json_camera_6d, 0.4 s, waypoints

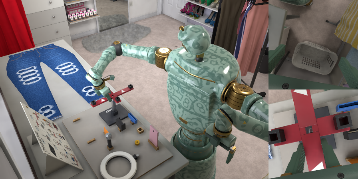R -161 53 1514, 30 61 73, 59 49 -65, 32. L 348 264 1046, 2 79 62, 66 45 -60, 110. Base. Camera 1144, -2 -79 -61
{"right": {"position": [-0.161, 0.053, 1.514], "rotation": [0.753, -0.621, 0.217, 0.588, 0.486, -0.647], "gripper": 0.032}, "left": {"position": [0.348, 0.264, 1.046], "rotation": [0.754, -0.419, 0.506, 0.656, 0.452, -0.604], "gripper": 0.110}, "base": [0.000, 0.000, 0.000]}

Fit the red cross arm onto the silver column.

{"right": {"position": [-0.161, 0.061, 1.518], "rotation": [0.752, -0.628, 0.203, 0.580, 0.482, -0.657], "gripper": 0.026}, "left": {"position": [0.348, 0.264, 1.046], "rotation": [0.754, -0.419, 0.506, 0.656, 0.452, -0.604], "gripper": 0.110}, "base": [0.000, 0.000, 0.000]}
